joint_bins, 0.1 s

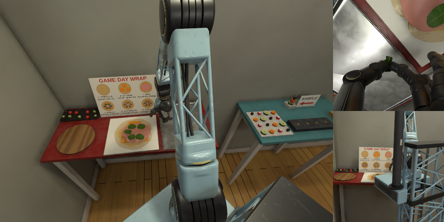R joints 29 30 3 119 -5 32 -36, 558 -251 82, -2 -1 -100, 97 24 -3, 0, tips 0 -14 175, 30 95 176, 0 9 177, -30 95 176. Torso joints 586. Base. Camera 5 153 839, 56 -43 -71, -60 -80 0

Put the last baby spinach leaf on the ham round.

128 127 133 130 126 127 120 0 128 128 128 128 128 128 128 127 128 128 128 128 128 128 128 128
